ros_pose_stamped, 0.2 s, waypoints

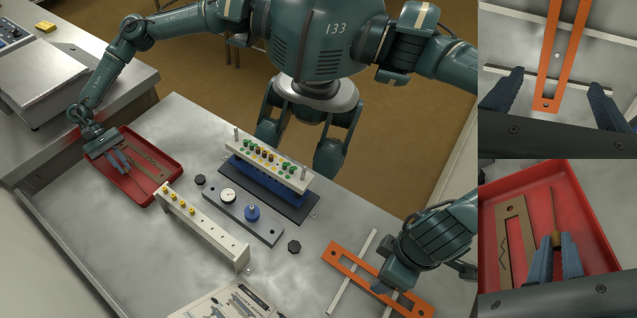R 505 -407 33, 23 75 -62, 95 -31 -2, 11. L 479 340 102, 1 -2 -100, 98 -19 1, 79. Base. Camera 741 172 730, -49 -32 -81, -47 88 -6
right_pose: {position: {x: 0.5045, y: -0.4074, z: 0.0325}, orientation: {x: -0.730, y: -0.524, z: -0.350, w: 0.265}}
right_gripper: {position: 0.0114}
left_pose: {position: {x: 0.4795, y: 0.3398, z: 0.1016}, orientation: {x: 0.772, y: 0.636, z: -0.003, w: 0.008}}
left_gripper: {position: 0.0788}
base: {forward: 0.0000, left: 0.0000, turn_left: 0.000}

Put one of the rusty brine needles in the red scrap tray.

right_pose: {position: {x: 0.5043, y: -0.4072, z: 0.0328}, orientation: {x: -0.730, y: -0.525, z: -0.349, w: 0.263}}
right_gripper: {position: 0.0264}
left_pose: {position: {x: 0.4795, y: 0.3399, z: 0.1015}, orientation: {x: 0.772, y: 0.636, z: -0.003, w: 0.008}}
base: {forward: -0.0002, left: 0.0002, turn_left: 0.000}
